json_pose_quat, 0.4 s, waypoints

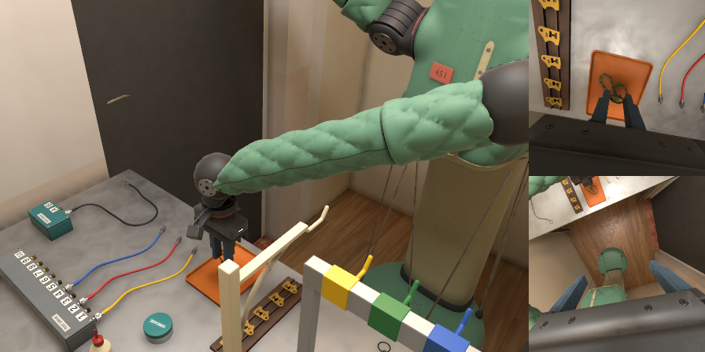R 507 -197 1432, 0 0 -100, 0 -100 0, 110. L 829 -110 929, -1 0 -100, 11 -99 0, 24. Camera 1244 470 1621, -56 -61 -56, -74 67 1
{"right": {"position": [0.507, -0.197, 1.432], "rotation": [0.001, -1.000, 0.000, 0.001], "gripper": 0.110}, "left": {"position": [0.829, -0.110, 0.929], "rotation": [0.002, -0.998, -0.057, 0.003], "gripper": 0.024}}

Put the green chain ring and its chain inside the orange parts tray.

{"right": {"rotation": [0.000, -1.000, 0.000, 0.000]}, "left": {"position": [0.853, -0.107, 0.896], "rotation": [0.002, -0.998, -0.057, 0.001], "gripper": 0.021}}
